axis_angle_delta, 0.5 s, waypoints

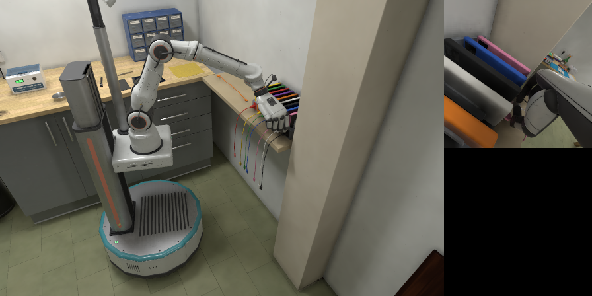R 700 -178 925, 13 0 -99, 39 -92 6, 1, tips 24 51 155, 26 82 157, 9 64 89, -14 61 79, -31 59 72. Base. Camera 241 -1273 1728, 13 78 -61, 98 -18 -1

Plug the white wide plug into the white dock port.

position: 0.2 0.1 0.0; rotation: 0.00 0.05 1.00 2.2; gripper: 0.0; thumb: 0.1 1.0 -0.4; index: 0.2 -0.9 -0.4; middle: 0.0 0.0 0.0; ring: 0.0 0.0 0.0; little: 0.1 0.0 0.0
base: 0.0 0.0 0.0
